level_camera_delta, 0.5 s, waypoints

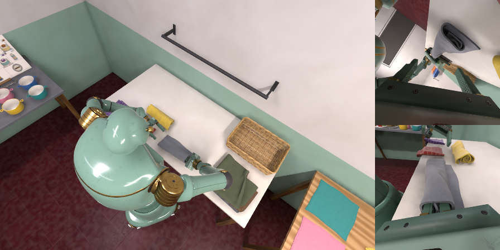R 39 1248 488, -70 39 59, 53 -27 80, 10. L -137 1178 622, 71 37 -60, 49 34 80, 94. Base. Camera 1288, 5 86 51, 100 -6 0

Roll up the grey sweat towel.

R500500500500500500496 L508508494515508486506 B500500500
